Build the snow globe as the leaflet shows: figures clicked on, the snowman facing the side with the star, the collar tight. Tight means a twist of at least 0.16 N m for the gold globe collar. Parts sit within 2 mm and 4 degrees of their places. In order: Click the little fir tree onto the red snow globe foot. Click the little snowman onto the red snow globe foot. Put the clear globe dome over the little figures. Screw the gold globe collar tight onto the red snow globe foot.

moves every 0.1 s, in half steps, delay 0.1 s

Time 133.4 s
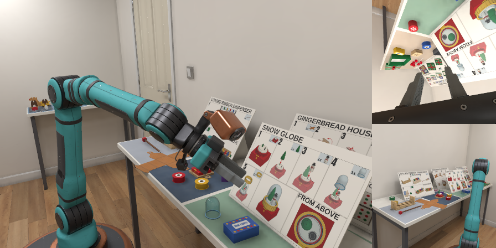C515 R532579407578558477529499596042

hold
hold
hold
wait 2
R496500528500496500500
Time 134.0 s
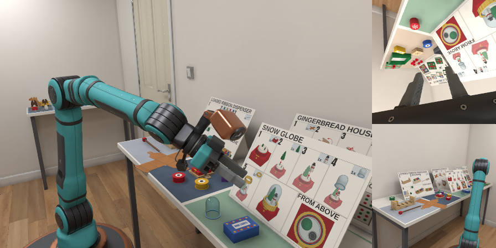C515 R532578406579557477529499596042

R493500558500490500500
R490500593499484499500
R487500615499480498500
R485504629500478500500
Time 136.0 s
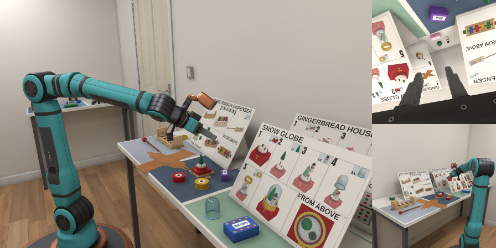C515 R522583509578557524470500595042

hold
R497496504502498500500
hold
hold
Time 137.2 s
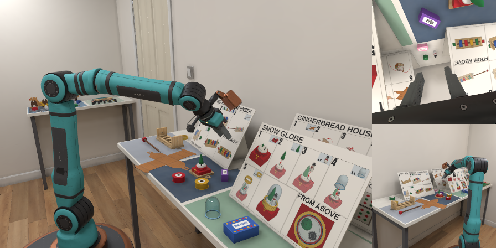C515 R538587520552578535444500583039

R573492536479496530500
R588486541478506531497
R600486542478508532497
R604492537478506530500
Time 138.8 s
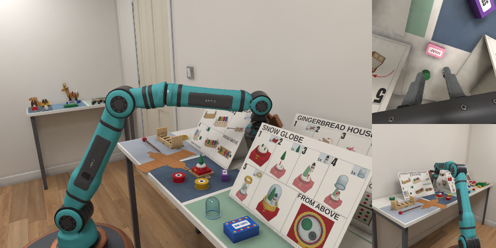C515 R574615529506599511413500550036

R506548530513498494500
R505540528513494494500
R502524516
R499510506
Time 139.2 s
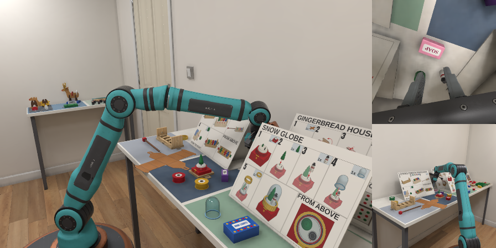C515 R575624534509598518412499548036

hold
hold
hold
R498510518508492494500
R499522533516484491497
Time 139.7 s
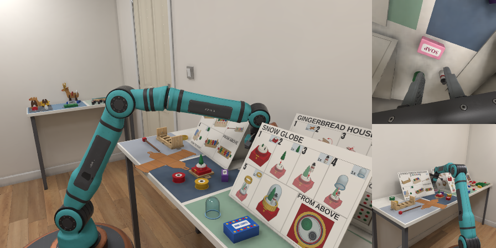C515 R575625534510598519412500547036

R500532539522480490500
R500530532520480491500
R499526524517484493500
R499520520514486496500
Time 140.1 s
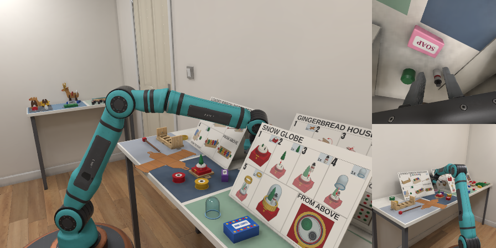C515 R576631540512594531407500536033

R499512513510492496500
hold
hold
R497496499500500500466
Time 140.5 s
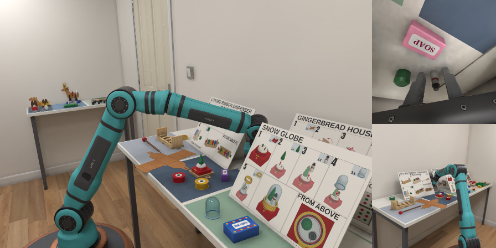C515 R576634543512592537405500532033

hold
hold
R498498501
hold
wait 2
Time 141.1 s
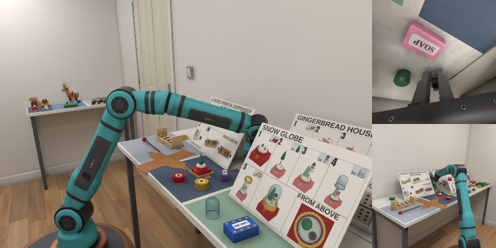C515 R576634543512592537405500532015

R498486492494504501500
R497472483489508505500
R496460470481514507500
R493456458477522509500
R490452450474528511500
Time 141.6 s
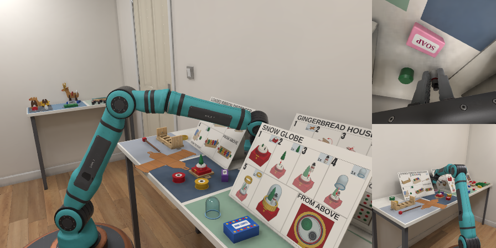C515 R576630540511594531407500536015

R487444447471530514500
R484438448470526516500
R480438451470518516500
R467448445470500517500
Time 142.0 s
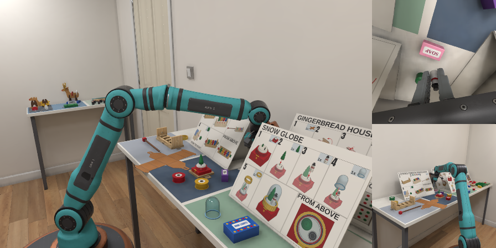C515 R574622531507599513414499551015

R452460433470484517500
R430468421476472514500
R410472421482468508500
R390472440493466504500
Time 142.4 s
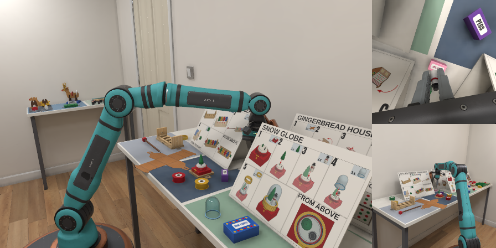C515 R567614520498600496412500547015

R379474470502466499500
R372480496513470495500
R370488510523476493500
R380496514535484491500
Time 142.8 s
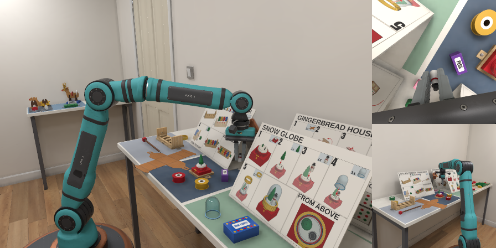C515 R547610513499600495404500527015

R394502505539492493500
R409518481538492495500
R415530457530486496500
R417538441522476497500
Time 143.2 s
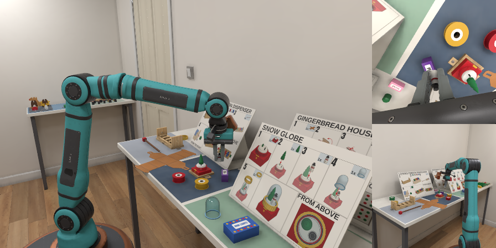C515 R527611513503599516402500520015

R413536441518466499500
R402536449517460501500
R393536458517460502500
R393540463517462503500
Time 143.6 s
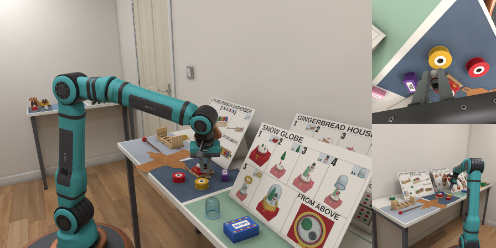C515 R512618504501596529400500501015

R405542469512466502500
R429544477508474503500
R457544484504484502500
R478530490
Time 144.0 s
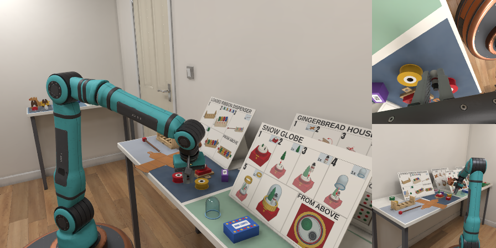C515 R496626498493593537402501480015

hold
hold
R498498500500500500500
hold
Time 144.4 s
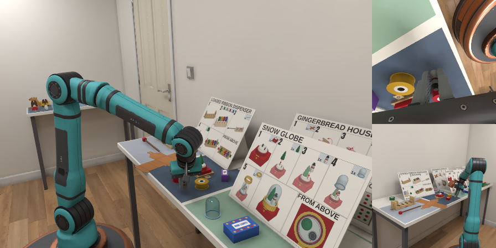C515 R493630497491592537403500477015

R498500500
R498508500
R498516500
R498516500
R498512500
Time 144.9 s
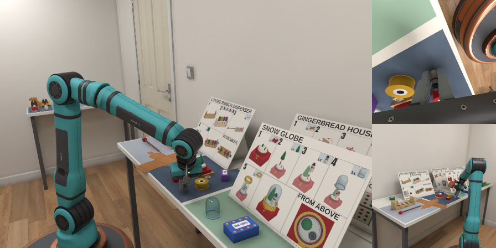C515 R493632497491592538403500477015

hold
R498502500500500500521
hold
hold
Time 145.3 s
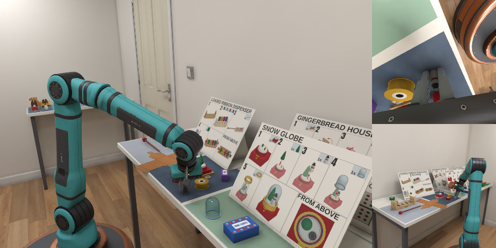C515 R493634497491592538403500477027

hold
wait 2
R496474498504510500500
R494452496506522500500
R492442498512544500500
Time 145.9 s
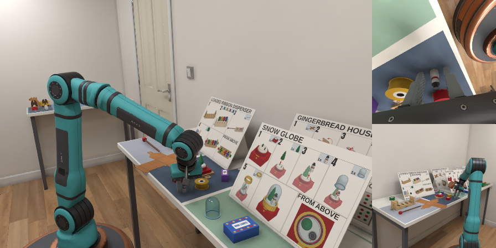C515 R493632497492592539402500480036

R490452503518562501503
R489466508522574499500
R488476509522578496500
R487484510521578493500
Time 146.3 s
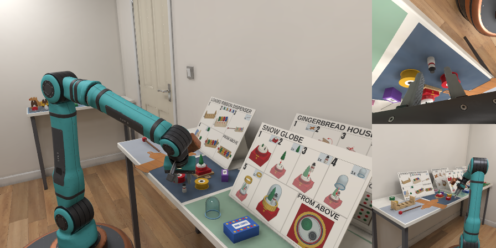C515 R492624497508587548402500518039

R486486508520578491500
R488490507519578488500
R489492506517580486500
R489494505515580483500
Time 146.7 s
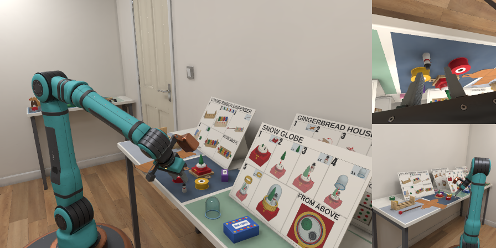C515 R490622499537580548421499562039

R487494502513580480503
R487494500510578478500
R486496497507580477500
R488498495504578478500
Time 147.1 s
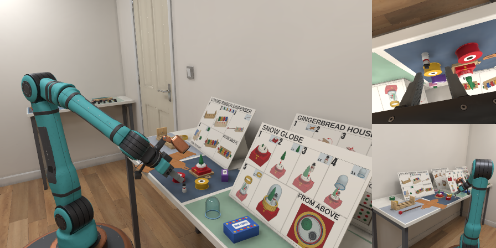C515 R489621499565571529460499591042

R488502495501576478500
R495508495499560482500
R501514496498544486500
R505512496499524492500
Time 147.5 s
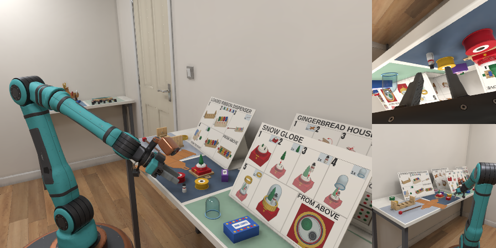C515 R487622499579562499501500600042

hold
hold
hold
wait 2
R499500498
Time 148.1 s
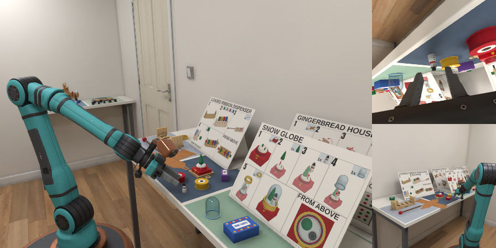C515 R488624498580560493508500600042

hold
hold
R499500498
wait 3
R513518499500500500494
R526536497500502500493
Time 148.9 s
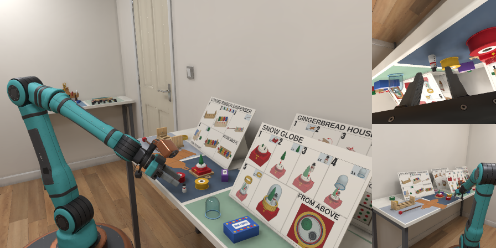C515 R488624498580560493508500600042

R532548495
R527540495
R517524497
hold
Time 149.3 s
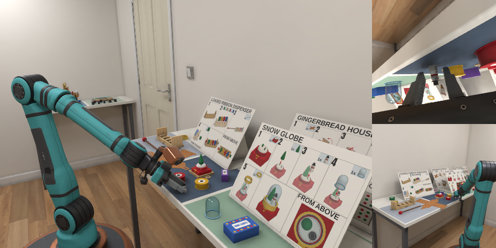C515 R494632498580560492509500600035

hold
R497498499500500500465
hold
hold
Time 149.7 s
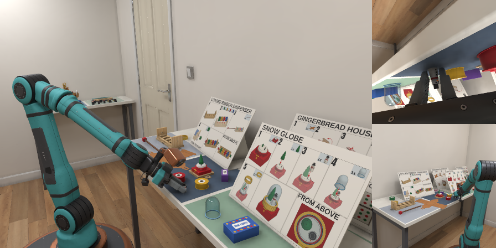C515 R494633498580560492509500600015

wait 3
R503474510500490500500
R511454522500480500500
R521446541500460500500
R529458559500442500500
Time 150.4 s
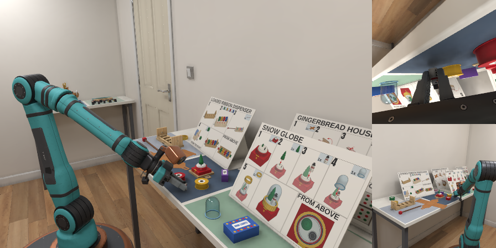C515 R495629499580560496504500600015

R537468571502428499500
R539472577502424499500
R538476578502422500500
R534476577502422500500
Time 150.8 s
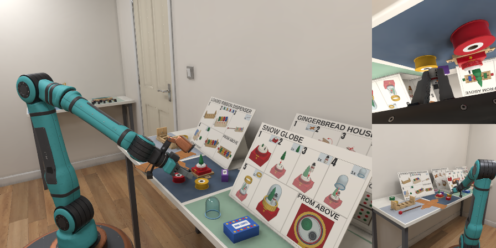C515 R501623511575561526467501594015

R531476576504420500500
R530476575504420501500
R529476573504422499500
R527480569503426499500
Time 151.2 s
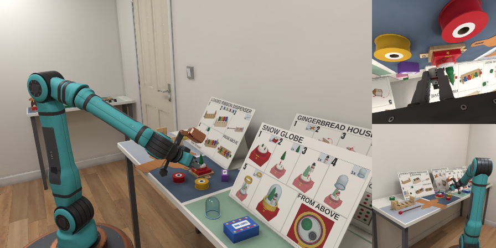C515 R507619525555561558427501568015

R519492553503442499500
R513506538502458501500
R505508519503478500500
hold
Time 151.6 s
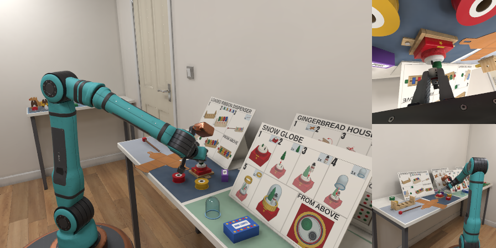C515 R512618535530560574407500537015

hold
R497498500500498500500
hold
hold
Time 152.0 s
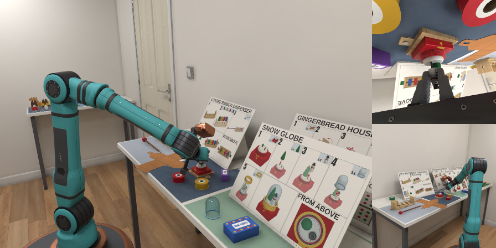C515 R512619536527560576406500533015

R500502500500502500500
R500506500500506500500
R500512500
R497512500
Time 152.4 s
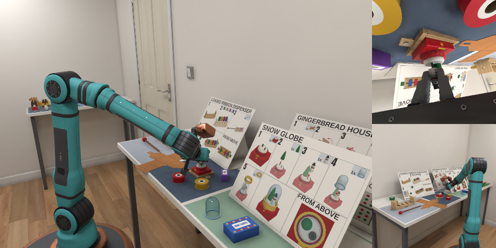C515 R512620536527560575406500534015

R497514500
R499512501
R499510501
R499508501
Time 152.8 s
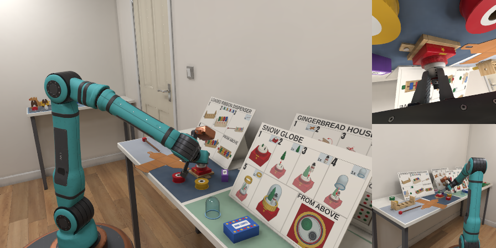C515 R512622536528560575406500535015

hold
R499506501500500500500
R499500501
R499494499
R499492499
hold
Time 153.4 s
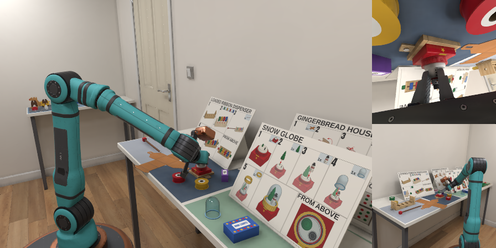C515 R512622536528560575406500535015

hold
R497494500
hold
hold
R497500500
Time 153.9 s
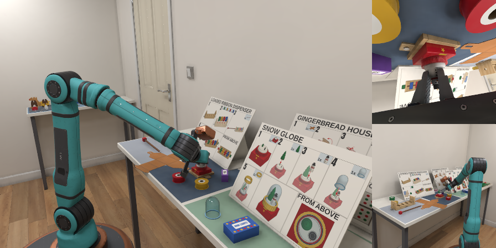C515 R512622536528560575406500535015

R497502500500500500510
R499502499500500500507
hold
hold
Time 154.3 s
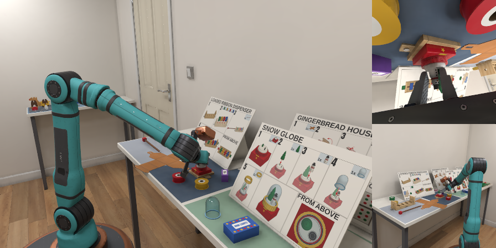C515 R512622536528560575406500535022

R497498500
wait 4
R496496501
hold
hold
hold
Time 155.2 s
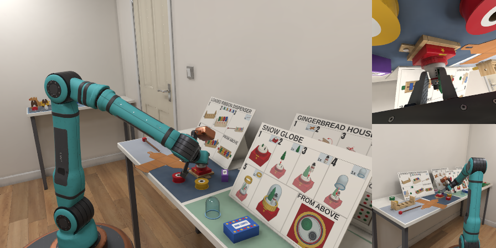C515 R512622536528560575406500535022

R493476485501502499500
R491454466501508499507
R488446435501522499500
R489454410501538499509
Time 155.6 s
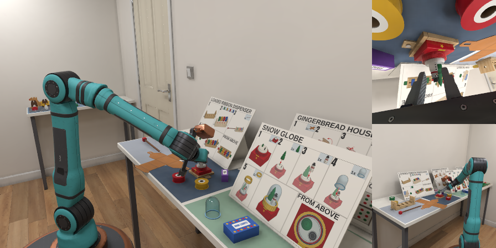C515 R511618532530559575407500538029

R491476386501554498500
R495496372501564498510
R493508365501570498500
R493512362502574496509
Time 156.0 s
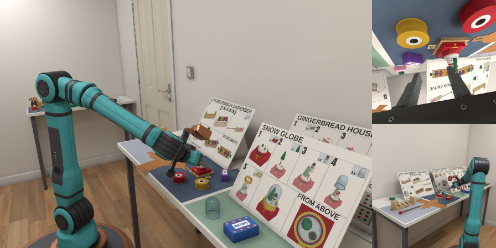C515 R510614512553558562424500565048

R491514360501574496500
R490514357501574496510
R490514358500574498500
R489514358498574498509
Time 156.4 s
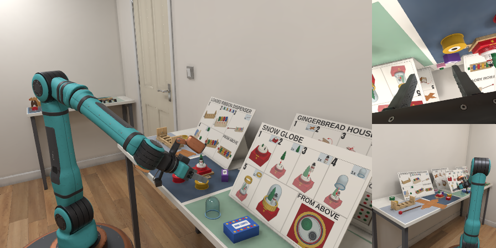C515 R509617488576556534459499591067

R487514359498574498500
R489516367497570496500
R501520399499554496500
R514524434497534499500
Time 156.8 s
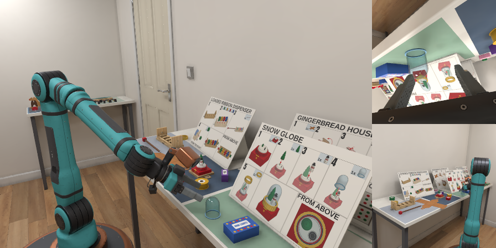C515 R508620464584555500501499600076

R516518466
hold
hold
R498498501500502500500
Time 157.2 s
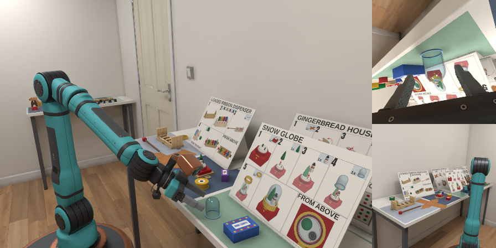C515 R510623458583555491511500599076

hold
hold
R515510497499500498497
R530520495499500498495
